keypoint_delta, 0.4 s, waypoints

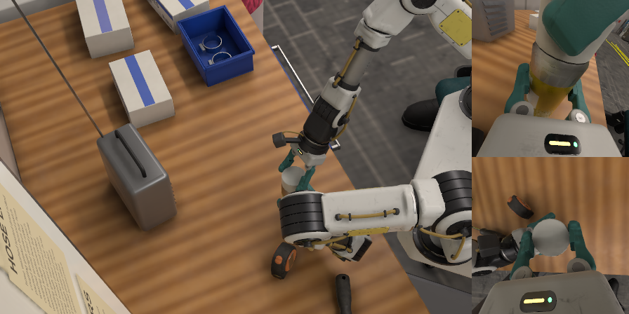R 19 1433 1030, -44 85 -27, -52 0 85, 53. L 21 1510 1032, -63 12 77, 77 0 64, 60. Camera 1601, -6 79 61, 100 8 0

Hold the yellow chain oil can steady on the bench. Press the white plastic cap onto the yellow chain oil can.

R500509500494499508505499491 L500500500494500494508499506
